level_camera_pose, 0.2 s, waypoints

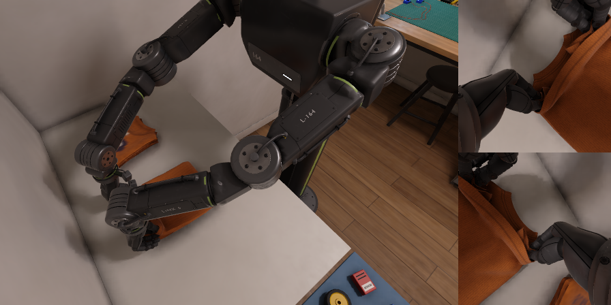R -305 696 381, 37 82 43, -53 57 -63, 0, tips 13 35 105, 18 44 106, 2 38 106, -11 38 102, -24 40 92. L -210 696 255, 52 82 24, 75 -57 34, 0, tips 12 -30 106, 18 -39 105, 4 -39 106, -11 -38 102, -23 -40 92. Base. Camera 738, -1 79 61, 100 1 0
R424674345537582543447557437000t500500500i500500500m500500500r500500500l500500500 L447674314552582524575443534000t500500500i500500500m500500500r500500500l500500500 B500500500

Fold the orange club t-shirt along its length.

R424674344536582543447557437001t503524488i498483493m502494497l500501500 L446674315552582523575443534000t504471487i498514493m500508496r500499500
